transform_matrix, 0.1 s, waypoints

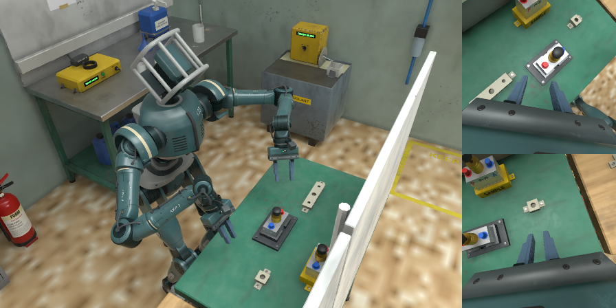R 504 -221 996, 50 1 -87, 2 -100 0, 18. L 503 110 1023, 35 -37 -86, -73 -69 0, 45. Base. Camera 1034 -831 2007, -50 59 -63, 78 63 -3
right matrix: 0.867 0.021 0.497 0.504 0.017 -1.000 0.012 -0.221 0.497 -0.002 -0.868 0.996; gripper: 0.018
left matrix: 0.588 -0.728 0.352 0.503 -0.628 -0.685 -0.369 0.110 0.510 -0.004 -0.860 1.023; gripper: 0.045
base: 0.000 0.000 0.000

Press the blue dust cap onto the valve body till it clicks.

done
